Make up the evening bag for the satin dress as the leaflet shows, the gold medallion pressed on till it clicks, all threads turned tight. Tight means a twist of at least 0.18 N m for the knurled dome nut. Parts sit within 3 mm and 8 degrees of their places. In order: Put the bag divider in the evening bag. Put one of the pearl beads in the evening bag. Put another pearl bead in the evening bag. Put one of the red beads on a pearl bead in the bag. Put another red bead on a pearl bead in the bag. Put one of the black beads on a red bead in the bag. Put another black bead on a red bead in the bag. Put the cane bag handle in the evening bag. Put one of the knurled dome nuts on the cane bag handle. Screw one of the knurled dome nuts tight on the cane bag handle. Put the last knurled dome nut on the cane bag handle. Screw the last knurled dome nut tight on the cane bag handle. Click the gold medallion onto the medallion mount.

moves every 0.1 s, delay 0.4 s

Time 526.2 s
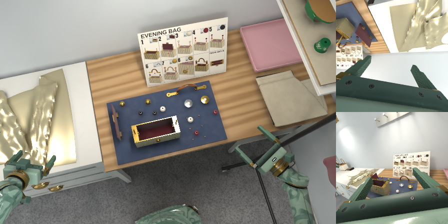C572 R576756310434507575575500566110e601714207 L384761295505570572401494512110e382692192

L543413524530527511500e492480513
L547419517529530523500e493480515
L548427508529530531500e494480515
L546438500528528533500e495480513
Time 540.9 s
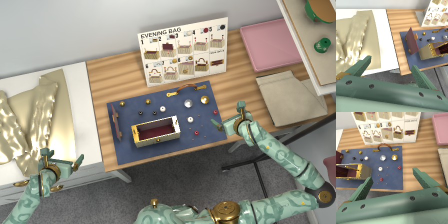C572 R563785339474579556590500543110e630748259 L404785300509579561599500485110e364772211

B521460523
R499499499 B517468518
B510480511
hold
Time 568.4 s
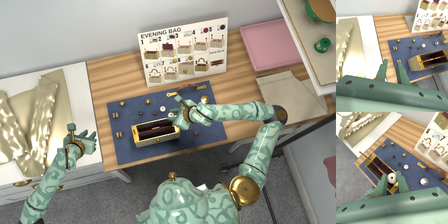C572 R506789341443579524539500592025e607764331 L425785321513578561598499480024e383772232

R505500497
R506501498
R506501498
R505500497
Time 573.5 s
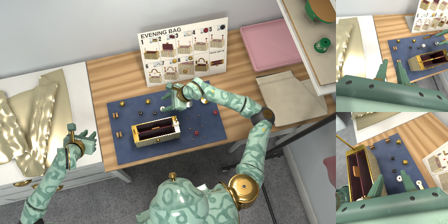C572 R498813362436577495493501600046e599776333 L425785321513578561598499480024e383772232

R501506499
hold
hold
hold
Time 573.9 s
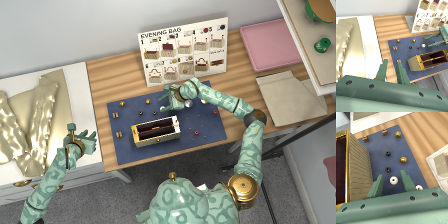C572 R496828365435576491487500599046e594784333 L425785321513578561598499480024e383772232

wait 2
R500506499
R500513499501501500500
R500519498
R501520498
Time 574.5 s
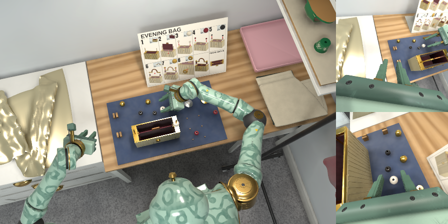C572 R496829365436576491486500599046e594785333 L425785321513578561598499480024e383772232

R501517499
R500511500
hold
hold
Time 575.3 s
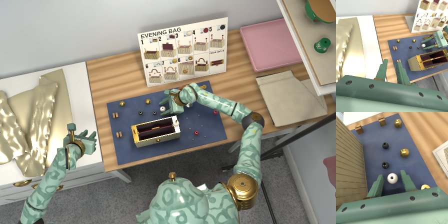C572 R496839365436576492487500599046e593789332 L425785321513578561598499480024e383772232

hold
hold
hold
R500490500
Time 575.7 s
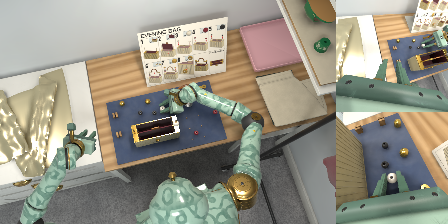C572 R496839365436576492487500599026e593789332 L425785321513578561598499480024e383772232

R500478500500501500500
R500463499
R498453497500501500500
R492448492500502500500
R486449485499503500500
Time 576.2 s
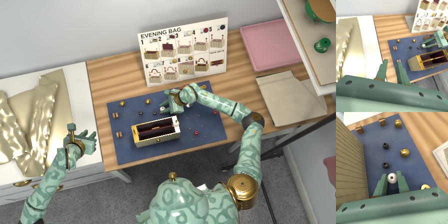C572 R496837365435576492487500599026e593789332 L425785322513578561598499480024e383772232

R478454477499503500500
R473460471500503500500
R469465467500503500500
R468468466500504500500
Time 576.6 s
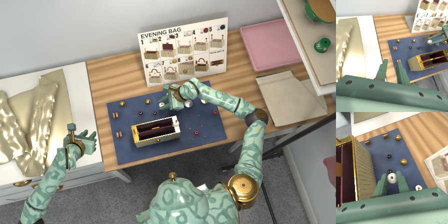C572 R495820363435576494489499599026e595781334 L425785321513578561598499480024e383772232

R466468465500504501500
R467469465500503501500
R467468465500503500500e466477505
R468471466500504500500
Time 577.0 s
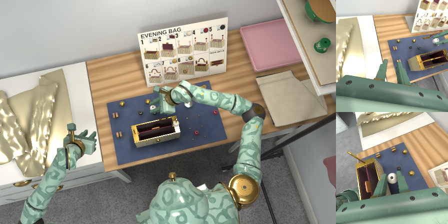C572 R484802352435576496494500600026e589774337 L425785321513578561598499480024e383772232

R471480469500504500500
R477492474500503501500
R487505485500502501500
R496512495
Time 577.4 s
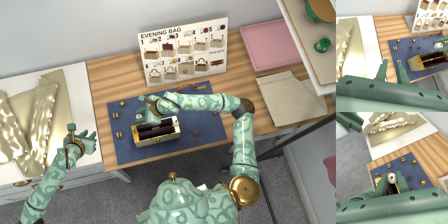C572 R470790338435576500500500600026e576766340 L425785322513578561598499480024e383772232

R500510499
hold
hold
hold
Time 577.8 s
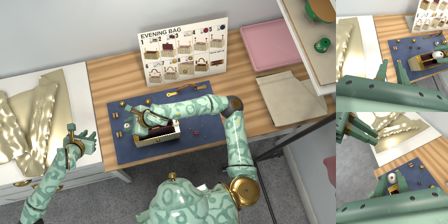C572 R460786328435576503505500600026e565763340 L425785321513578561598499480024e383772232

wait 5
R502500499
R504500499
R505501499
R506501499
R506501499501500499500
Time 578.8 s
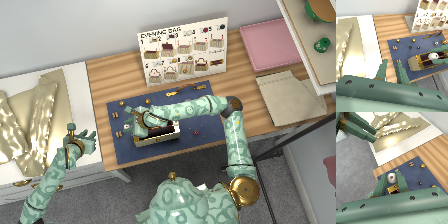C572 R460788328435576503505500600026e565764340 L425785321513578561598499480024e383772232

R506500499
R505500499
R505501499
R505502500
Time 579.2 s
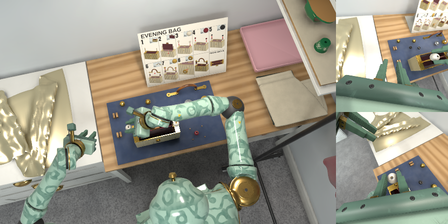C572 R462789327435576503505500600026e567764340 L425785321513578561598499480024e383772232

R505502500
R504502499
R503504499
R501505499
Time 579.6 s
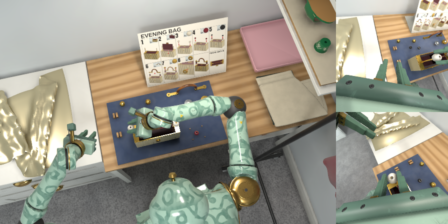C572 R464789327435576503505499600026e568764340 L425785321513578561598499480024e383772232

R500505500
R500505499
R500505499
R500504499
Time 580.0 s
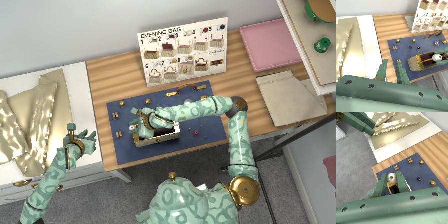C572 R466790327435576504505499600026e570765340 L425785321513578561598499480024e383772232

R500504500
R501504500
hold
hold
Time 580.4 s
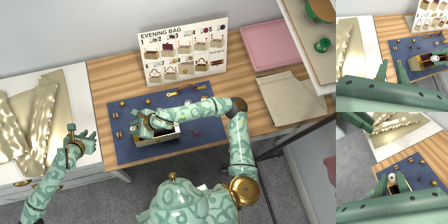C572 R466793327435576503505499600026e570766340 L425785321513578561598499480024e383772232

hold
R500506499
R500514499
R500521499
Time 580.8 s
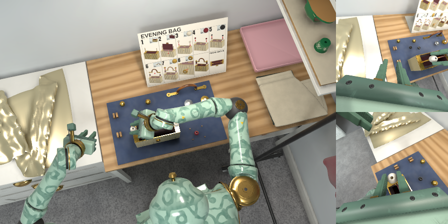C572 R466795327435576503504499600026e571767340 L425785321513578561598499480024e383772232

R501524500
R501525500
R500523499
R500518499
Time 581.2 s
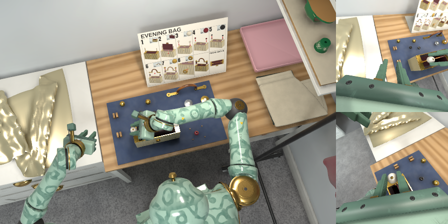C572 R466798327435576504505499600026e571769340 L425785321513578561598499480024e383772232

R500512499
hold
R501501500500500500518
hold
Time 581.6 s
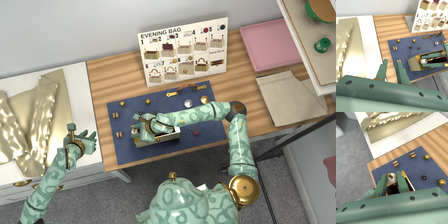C572 R466808327435576503505499600026e572775339 L425785321513578561598499480024e383772232

hold
R500499499
hold
hold
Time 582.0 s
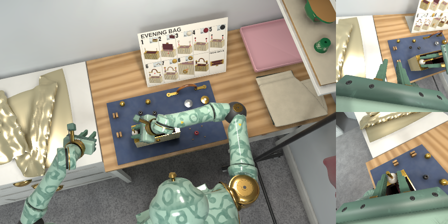C572 R466811327435576503505499600042e572777339 L425785321513578561598499480024e383772232

hold
R507492499
R514482499
R520469499
R525461500500501500497
R537467503500501499500
R549479505499501498500
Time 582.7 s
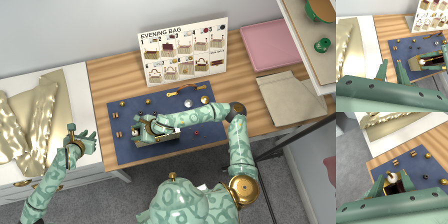C572 R467810327435576504505499600044e573776339 L425785321513578561598499480024e383772232

R557485507499502498500
R558486507499502498500
R558486506
R557487506500501498500
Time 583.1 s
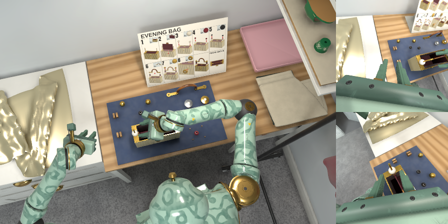C572 R477796327435576505506499600041e583769339 L425785321513578561598499480024e383772232

R558488507500502498500
R557490507499502498500
R557500507499502498500
R553514506499502498500
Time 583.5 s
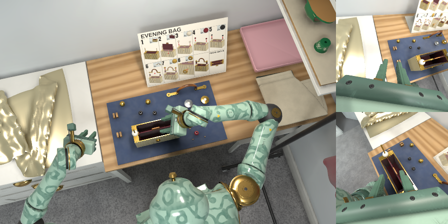C572 R501790330437578506508500600041e605766331 L425785321513578561598499480024e383772232

R539533504499502498500
R524547503
R511555502500501498500
R505557500500501498500
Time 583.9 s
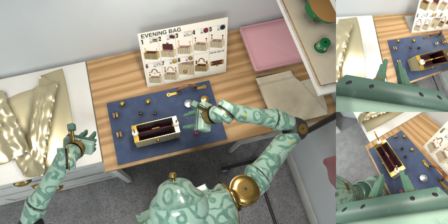C572 R524787333439579507511499599041e626763316 L425785321513578561598499480024e383772232

R502556499
R501552499500501499500
R500540499
R500527499
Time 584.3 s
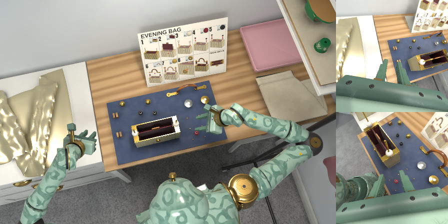C572 R536805335441580508513500599041e636765304 L425785321513578561598499480024e383772232

R500513499
R501504500
R501500500
hold
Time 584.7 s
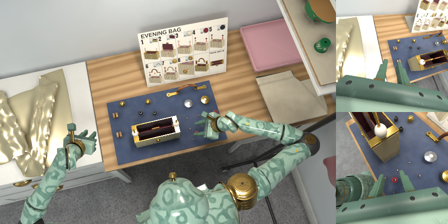C572 R536826335442581508514500599041e635769304 L425785321513578561598499480024e383772232

hold
hold
hold
R501507500500501500500
R501514499
